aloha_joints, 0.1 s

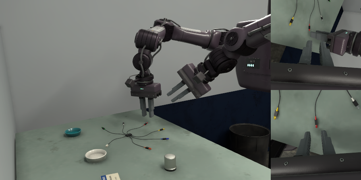R joints 109 33 -112 87 -84 18 112, 522 -197 41, -6 -4 -100, 49 -87 0, 22. L joints 121 30 -121 121 -19 -13 31, 478 -87 124, 43 -67 -60, 31 -52 80, 15. Torso joints 636. Camera 956 593 319, -43 -88 -20, -89 45 -6
[2.118, 0.521, -2.111, 2.120, -0.335, -0.233, 0.537, 0.14, 1.906, 0.578, -1.949, 1.518, -1.465, 0.314, 1.952, 0.20, 0.636]

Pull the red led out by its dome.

[2.117, 0.520, -2.112, 2.119, -0.335, -0.234, 0.536, 0.14, 1.899, 0.576, -1.952, 1.515, -1.458, 0.311, 1.953, 0.15, 0.636]
